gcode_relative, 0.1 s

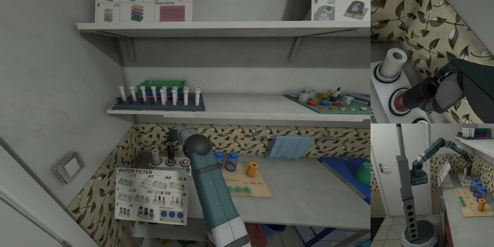R 769 61 198, 0 0 -100, 100 7 0, 32, tips 15 15 124, 15 78 125, 6 45 63. Base. Camera 28 149 847, 83 -23 -50, -27 -96 0

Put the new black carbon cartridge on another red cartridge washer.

G91 G1 X0.0 Y1.8 Z-3.3 A-0.2 B0.1 C0.2 S16.3
